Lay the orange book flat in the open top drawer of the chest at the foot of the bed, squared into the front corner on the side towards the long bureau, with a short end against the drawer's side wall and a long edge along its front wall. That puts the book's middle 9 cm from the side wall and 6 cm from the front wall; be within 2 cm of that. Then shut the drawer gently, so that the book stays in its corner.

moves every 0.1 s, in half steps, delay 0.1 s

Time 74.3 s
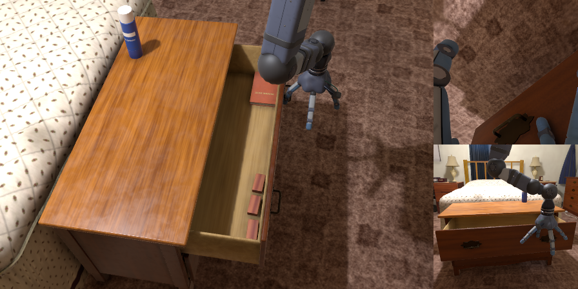C553 R565764489499600500402499518148t500414647i615500629m500578649r386500629e529675439

R429514511504500518500m499513496
R420516512503500520500m498518494
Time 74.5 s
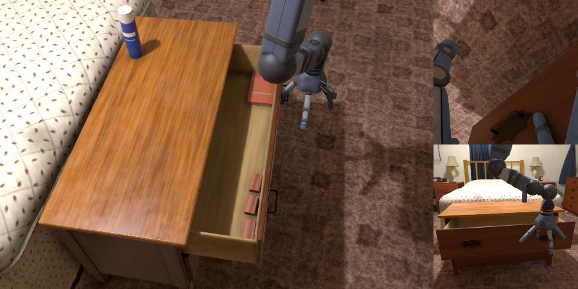C553 R560765490493600501402493518142t500414647i615500629m501572651r386500629e528675440

R420516512503500520500m498521493
R423516512504500518500m498524491
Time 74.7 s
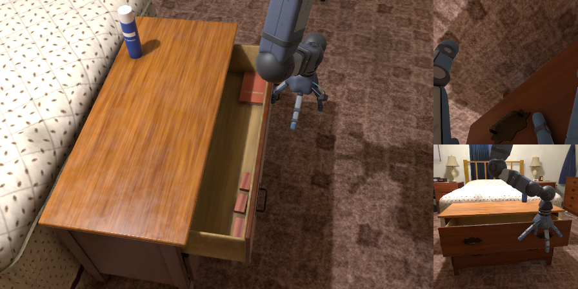C553 R552766491486599502403486518141t500414647i615500629m501572651r386500629e528675441

R420516512504500518500m498526490
R419516514504500518500m498527489
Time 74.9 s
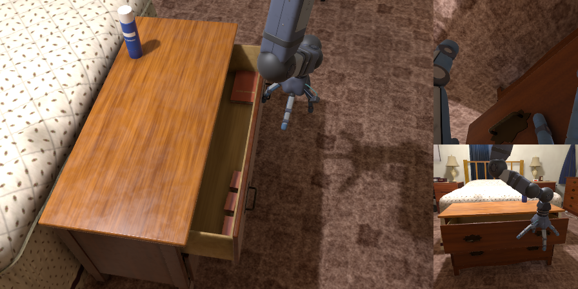C553 R545768493481598504404480518144t500414647i615500629m501574650r386500629e528675441

R419514514503500520500m499528488
R421512515504500521500m498528487
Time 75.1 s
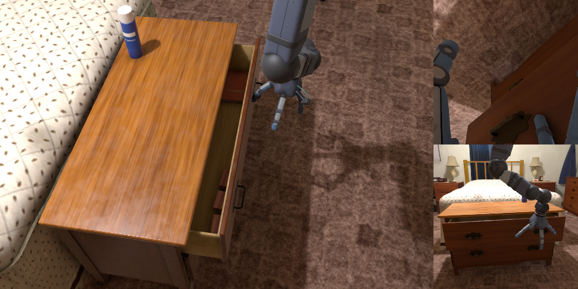C553 R537769494475597505405474518147t500414647i615500629m500577650r386500629e531676441

R423512514505498519500m499528486
R433510512503500515500m499529485
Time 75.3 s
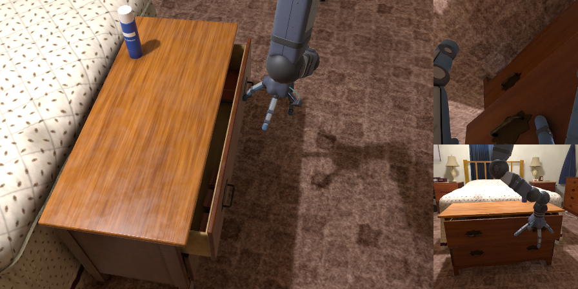C553 R530771495468595506407468518148t500414647i615500629m500579650r386500629e534676441

R444506510503500512500m500529485
R454502510m500527485
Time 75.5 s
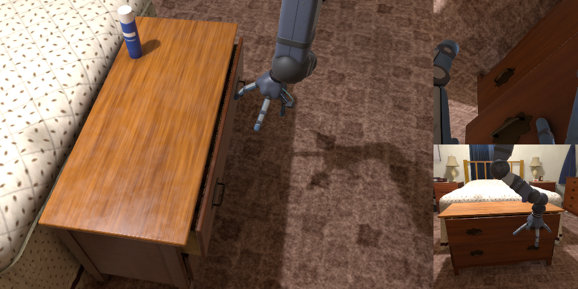C553 R524772496465593506408464518150t500414647i615500629m499584648r386500629e537677441

R460498510
R464498508
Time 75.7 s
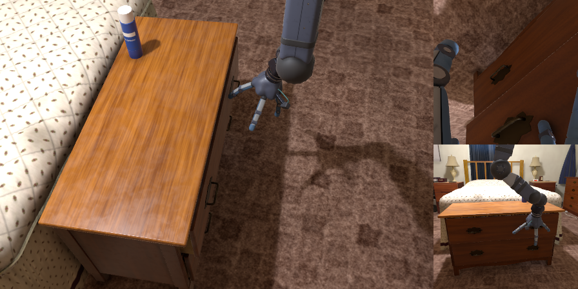C553 R520772497463593507409463517150t500414647i615500629m499588646r386500629e540677441

R467498507
R472498507m501519489
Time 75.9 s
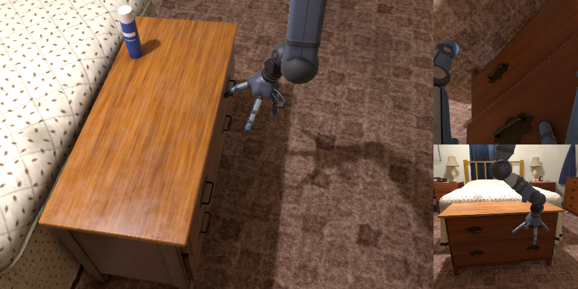C553 R517772497463593507409462517150t500414647i615500629m498591645r386500629e542677441

R478496509m502517490
R482496507m502515490
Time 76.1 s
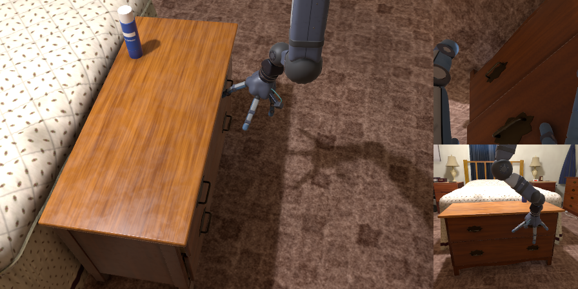C553 R516772498463593507409462517150t500414647i615500629m498592645r386500629e544677441

R482498507m502514491
R484498505m501513491
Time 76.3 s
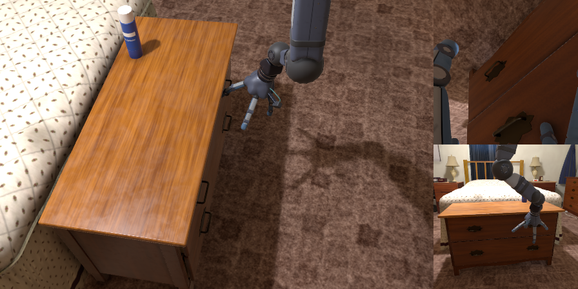C553 R514772498463592507409462517150t500414647i615500629m499591644r386500629e545677442

R484498505m501513493
R484498505m501512493
